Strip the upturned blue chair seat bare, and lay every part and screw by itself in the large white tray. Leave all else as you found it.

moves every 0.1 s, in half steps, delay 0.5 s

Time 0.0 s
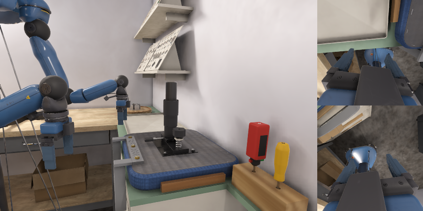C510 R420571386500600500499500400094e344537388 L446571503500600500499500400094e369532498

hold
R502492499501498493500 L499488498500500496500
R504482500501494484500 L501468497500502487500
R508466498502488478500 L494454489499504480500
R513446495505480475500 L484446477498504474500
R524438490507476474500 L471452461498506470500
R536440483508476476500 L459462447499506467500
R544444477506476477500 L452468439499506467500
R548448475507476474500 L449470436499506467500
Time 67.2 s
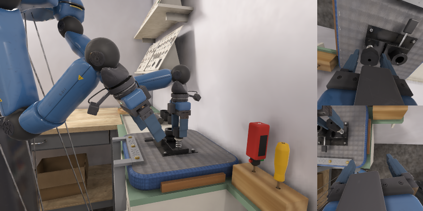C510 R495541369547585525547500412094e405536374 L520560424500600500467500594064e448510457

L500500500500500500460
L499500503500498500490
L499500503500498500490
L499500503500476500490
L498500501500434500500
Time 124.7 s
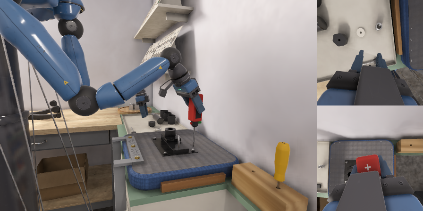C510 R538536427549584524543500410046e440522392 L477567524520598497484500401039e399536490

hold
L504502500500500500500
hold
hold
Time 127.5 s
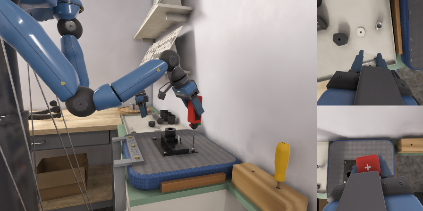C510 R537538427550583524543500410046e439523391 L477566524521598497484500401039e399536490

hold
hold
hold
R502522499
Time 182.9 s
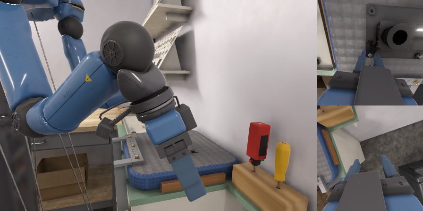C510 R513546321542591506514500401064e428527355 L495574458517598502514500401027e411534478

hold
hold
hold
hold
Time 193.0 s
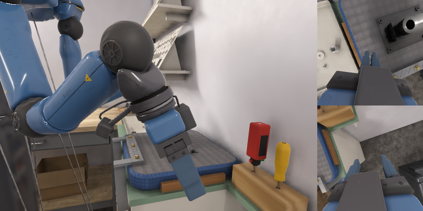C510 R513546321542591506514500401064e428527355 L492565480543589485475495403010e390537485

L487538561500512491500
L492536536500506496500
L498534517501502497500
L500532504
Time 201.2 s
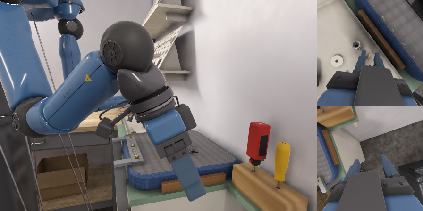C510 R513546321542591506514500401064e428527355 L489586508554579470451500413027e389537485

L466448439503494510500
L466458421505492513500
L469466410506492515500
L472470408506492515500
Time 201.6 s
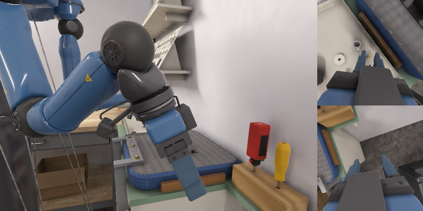C510 R513546321542591506514500401064e428527355 L488581509554579470451500413027e388537484

L480478406505492513500
L485484402503492514500
L491490401504492516500
L496496398504492516500
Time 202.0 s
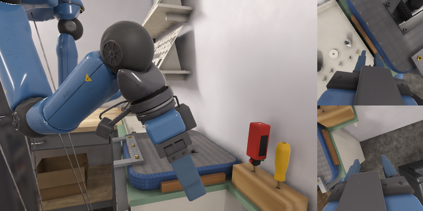C510 R513546321542591506514500401064e428527355 L480570497549584475456500410027e379537481

L498500397504494516500
L499498399504494516500
L499498399504492516500
L496498398505492513500
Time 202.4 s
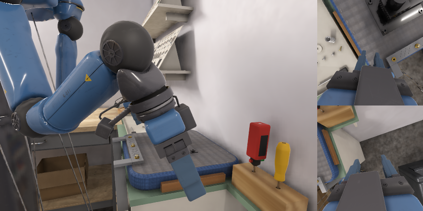C510 R513546321542591506514500401064e428527355 L475565476541590483462499408027e375536485

L497500403505492513500
L497504411503494514500
L499516442502496512500
L499530476503496510500
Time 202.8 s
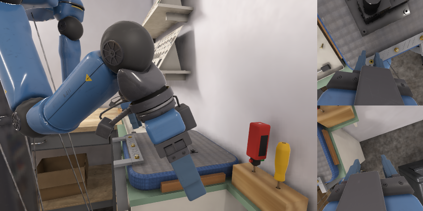C510 R513546321542591506514500401064e428527355 L474564454531595489468499405027e386537486

L499522494
hold
hold
hold
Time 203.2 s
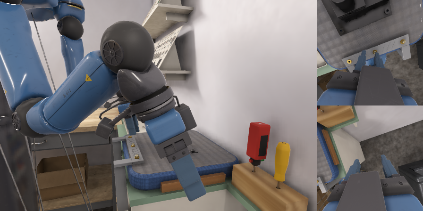C510 R513546321542591506514500401064e428527355 L474564432521598494474500403027e400536478

L500512500
L500524500
L501526502
L499524503
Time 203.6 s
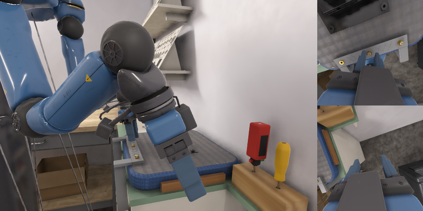C510 R513546321542591506514500401064e428527355 L473568429517598496476501403027e402536475

L498514501
L500504500
hold
hold
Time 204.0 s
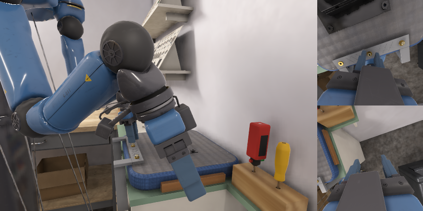C510 R513546321542591506514500401064e428527355 L473571429517598496476500403027e401536476

L500500500500500500473
hold
hold
hold
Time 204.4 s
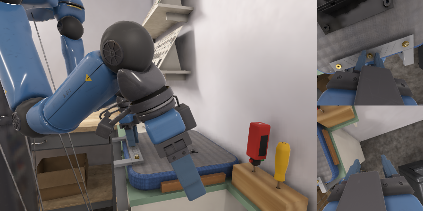C510 R513546321542591506514500401064e428527355 L474574429517598496476500403027e400536477

hold
hold
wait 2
L500476500
L499454503
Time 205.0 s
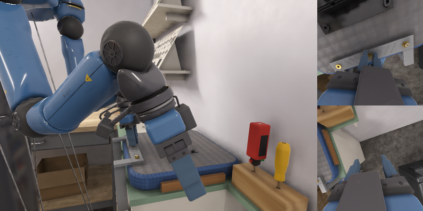C510 R513546321542591506514500401064e428527355 L474574429517598496476500403011e400536477

L498450514499504498500
L497462533497508495500
L495480564493512490500
L495496590491518487500
L495504602492522484500
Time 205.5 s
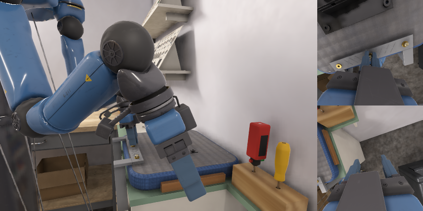C510 R513546321542591506514500401064e428527355 L474572429517598496476500403010e401536476

L495504602492522484500
L494504600492520484500
L495504599492520484500
L496504601493522483500
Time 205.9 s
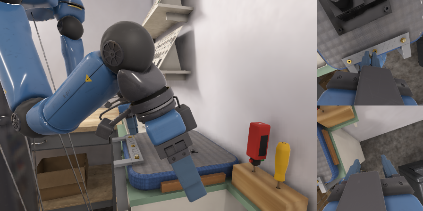C510 R513546321542591506514500401064e428527355 L473564437521597492470498405010e397537480

L496508601493522483500
L500518599492522484500
L507528596492522484500
L516540591492522484500
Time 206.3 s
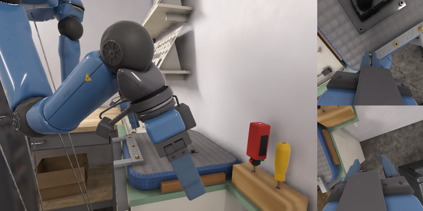C510 R513546321542591506514500401064e428527355 L472565460530593480454495411010e381537487

L519548585493520486500
L518546569494518488500
L514540553495514491500
L508534532497508495500
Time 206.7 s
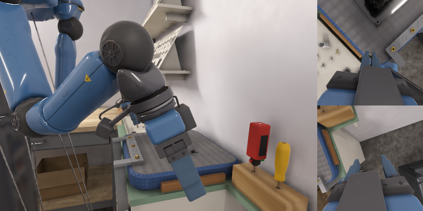C510 R513546321542590506514500401064e428527355 L471567482537587468439496421010e375536481

L503532514
L500532504
L500530500
L500518500
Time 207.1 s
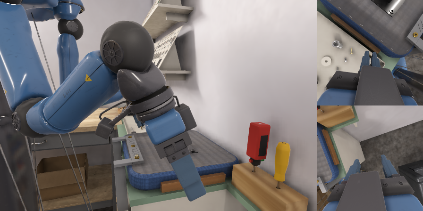C510 R513546321542591506514500401064e428527355 L474575498540581457428499430010e385537482

L500506500500500500517
hold
hold
hold
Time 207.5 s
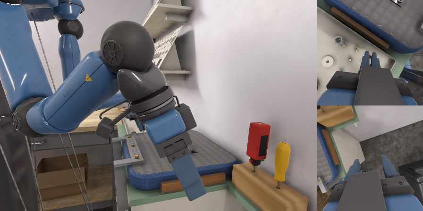C510 R513546321542591506514500401064e428527355 L476584504541579453424500434010e388537484

hold
hold
hold
hold
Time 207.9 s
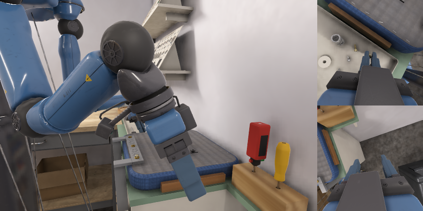C510 R513546321542591506514500401064e428527355 L476587504541579453425500434010e388537484

L494476505
L490452507
L490440489504498503500
L493438465505496506500
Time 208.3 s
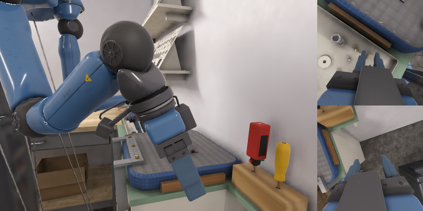C510 R513546321542591506514500401064e428527355 L476587504541579453425500434027e388537484

L499444437505494509500
L504454417505492509500
L505464410506492508500
L507470406507492510500
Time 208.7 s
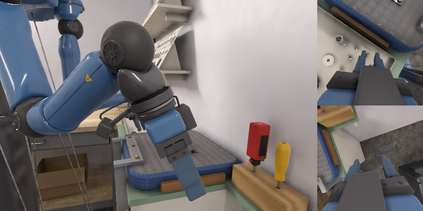C510 R513546321542591506514500401064e428527355 L475581505541579453425500434027e388537484

L508480403507492510500
L507488401507492510500
L509494401507490510500
L509498401506490508500
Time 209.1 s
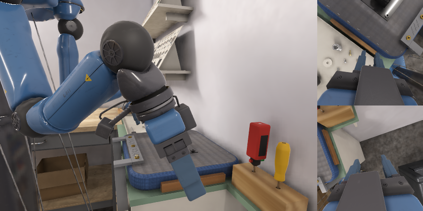C510 R513546321542591506514500401064e428527355 L474569493538583459428499431027e382537482

L508500399505492509500
L508500399506492511500
L509498401507492510500
L509498401507492510500
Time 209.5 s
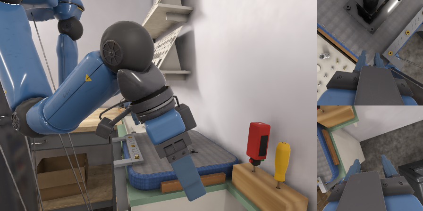C510 R513546321542591506514500401064e428527355 L476564471534588467433499426027e380537484

L508498399506492511500
L508498399506492511500
L507498401507492510500
L507498401507492510500
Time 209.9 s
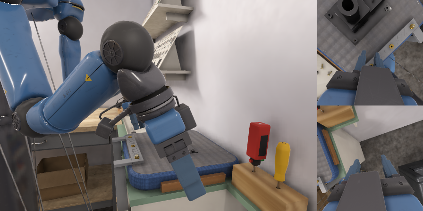C510 R513546321542591506514500401064e428527355 L477564449530592475439498421027e388537485

L508500403507492510500
L507502413507492510500
L503516444504494507500
L501530477503496505500
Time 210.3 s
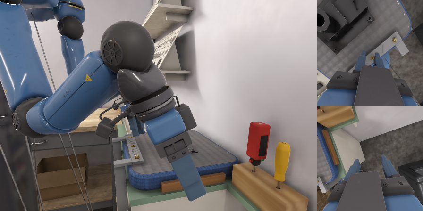C510 R513546321542591506514500401064e428527355 L479564427524595482444499417027e402536477

L499522494
hold
L499500503
hold
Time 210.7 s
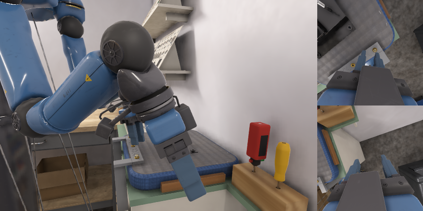C510 R513546321542591506514500401064e428527355 L481564406518598490450500413027e414531462

L500502500
L500512500
L500522500
L501524502
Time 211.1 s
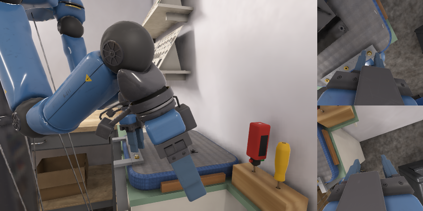C510 R513546321542591506514500401064e428527355 L481568402515598492452500413027e415530460

L501522502
L498514501
hold
L500500500
